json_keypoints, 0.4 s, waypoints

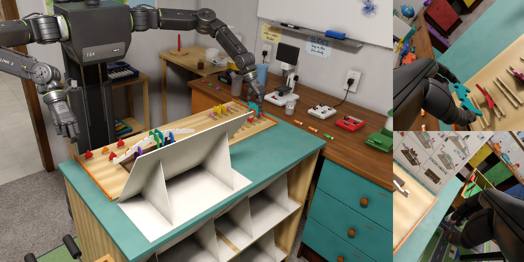R 518 -312 178, 0 0 -100, 100 1 0, 19, tips 13 24 105, 20 55 105, 5 55 105, -9 34 55, -19 34 49. L 592 475 93, 0 1 -100, -100 0 0, 32, tips 13 -8 105, 12 -69 105, 5 -37 56, -9 -35 50, -18 -34 45. Base. Camera 1406 -574 721, -65 57 -51, 64 77 4
{"right": {"points": [518.7, -312.0, 297.7, 498.9, -312.3, 177.7, 537.8, -312.1, 177.6], "thumb": [12.8, 23.8, 104.9], "index": [19.8, 55.1, 105.2], "middle": [4.8, 55.4, 105.2], "ring": [-8.6, 33.6, 55.3], "little": [-18.5, 33.6, 49.3]}, "left": {"points": [592.3, 474.7, 213.2, 565.8, 475.4, 93.3, 618.2, 475.4, 93.2], "thumb": [12.6, -8.0, 104.7], "index": [12.4, -69.4, 105.3], "middle": [5.2, -36.6, 56.1], "ring": [-8.7, -34.9, 49.9], "little": [-18.1, -34.4, 44.7]}, "base": [0.0, 0.0, 0.000]}

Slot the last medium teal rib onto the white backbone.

{"right": {"points": [518.7, -312.2, 297.7, 498.8, -312.5, 177.8, 537.9, -312.3, 177.7], "index": [19.8, 55.1, 105.4], "ring": [-8.7, 34.0, 55.1], "little": [-18.2, 33.6, 49.1]}, "left": {"points": [587.5, 338.8, 297.2, 568.4, 339.4, 177.2, 606.2, 339.3, 177.2], "thumb": [13.0, -14.3, 104.6], "index": [13.4, -64.0, 105.0], "middle": [5.2, -36.5, 56.4], "ring": [-8.4, -34.6, 50.1], "little": [-17.7, -34.0, 44.8]}, "base": [0.0, -0.2, 0.000]}
